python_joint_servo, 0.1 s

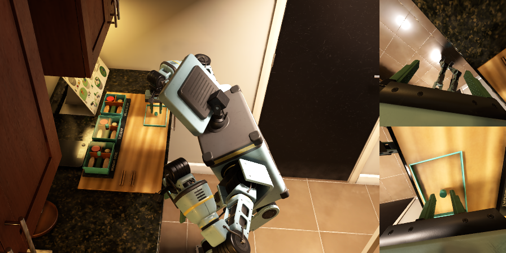R joints 117 96 -79 132 -83 97 -42, 324 -426 47, 0 0 -100, 98 -20 0, 35. L joints 144 69 -78 125 121 -113 83, 343 318 208, 0 0 -100, 35 -94 0, 110. Torso joints 391. Base. Camera 519 1207 1446, -17 -72 -67, -98 18 6
right.servo_j([2.049, 1.667, -1.387, 2.308, -1.452, 1.701, -0.726])
right.gripper.move(0.035)
left.servo_j([2.521, 1.205, -1.355, 2.177, 2.105, -1.980, 1.456])
left.gripper.move(0.110)
torso.move(0.391)
base.move(0.000, 0.000, 0.000)

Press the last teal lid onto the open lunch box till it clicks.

right.servo_j([2.020, 1.674, -1.410, 2.315, -1.484, 1.659, -0.729])
